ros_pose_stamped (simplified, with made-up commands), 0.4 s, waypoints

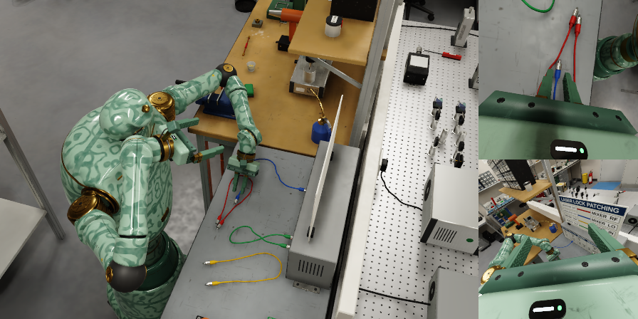R 367 -46 566, 54 79 -29, 81 -58 -8, 110. L 369 190 49, -4 -52 -85, -100 6 1, 21. Base. Camera 752 -866 1475, -22 63 -75, 95 32 -1
right_pose: {position: {x: 0.3669, y: -0.0462, z: 0.5656}, orientation: {x: -0.725, y: -0.345, z: -0.515, w: 0.301}}
right_gripper: {position: 0.1100}
left_pose: {position: {x: 0.3688, y: 0.1904, z: 0.0489}, orientation: {x: 0.660, y: -0.701, z: 0.182, w: 0.200}}
left_gripper: {position: 0.0206}
base: {forward: 0.0000, left: 0.0000, turn_left: 0.000}

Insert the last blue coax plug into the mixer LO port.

right_pose: {position: {x: 0.3672, y: -0.0464, z: 0.5654}, orientation: {x: -0.725, y: -0.345, z: -0.515, w: 0.301}}
left_pose: {position: {x: 0.3683, y: 0.1782, z: 0.0132}, orientation: {x: 0.672, y: -0.689, z: 0.187, w: 0.199}}
base: {forward: 0.0001, left: 0.0000, turn_left: 0.000}
